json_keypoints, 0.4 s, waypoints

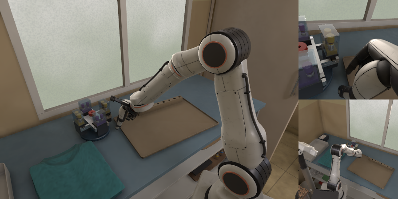R 666 -163 64, 38 22 -90, 50 -86 0, 19, tips 21 38 177, 22 95 178, 9 61 105, -14 57 94, -30 55 85. Base. Camera 121 467 709, 42 -74 -52, -87 -50 1
{"arm": {"points": [621.1, -189.3, 172.2, 656.4, -145.5, 64.4, 676.3, -179.6, 64.3], "thumb": [21.4, 37.5, 177.0], "index": [21.5, 95.2, 178.3], "middle": [8.8, 61.4, 105.4], "ring": [-13.6, 56.8, 93.8], "little": [-30.2, 55.5, 84.5]}, "base": [0.0, 0.0, 0.000]}

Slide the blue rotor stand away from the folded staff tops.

{"arm": {"points": [657.3, -170.3, 128.8, 692.7, -126.7, 21.0, 712.5, -160.6, 20.9], "thumb": [21.5, 38.2, 176.4], "index": [22.5, 95.2, 178.2], "middle": [8.7, 61.5, 105.5], "ring": [-14.7, 56.8, 93.8], "little": [-29.7, 55.4, 84.1]}, "base": [0.1, 0.0, 0.000]}
